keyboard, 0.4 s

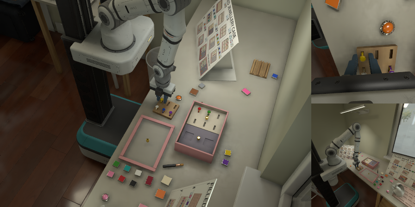R 26 1247 958, -1 100 1, 89 1 -47, 26. Base. Camera 1279, 0 80 60, 100 0 0

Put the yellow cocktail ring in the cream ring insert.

> f1 x20
